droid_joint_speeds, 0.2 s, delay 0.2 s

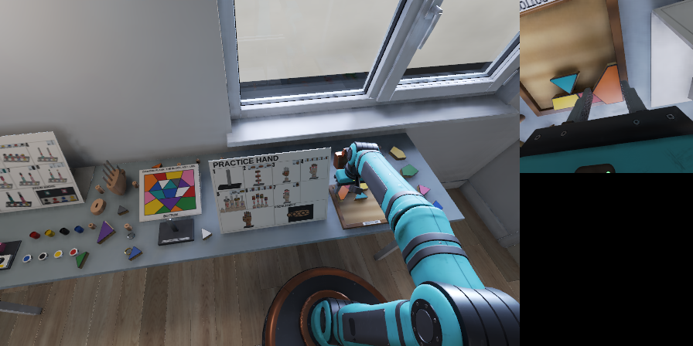R joints 33 -9 128 0 61 -14, 445 -247 49, 0 0 -100, 31 95 0, 52. Camera 140 298 898, 51 -26 -82, -45 -89 1

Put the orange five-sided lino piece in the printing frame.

[-0.02, 0.03, 0.00, 0.00, -0.03, 0.02, 0.55]
